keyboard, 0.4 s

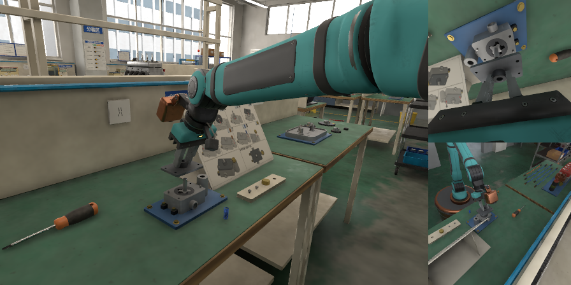R -75 253 668, -31 89 33, -72 0 -69, 27. Camera 390, 1 28 96, 100 -4 0

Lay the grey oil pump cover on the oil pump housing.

> d3 f14 s3 q1 x9
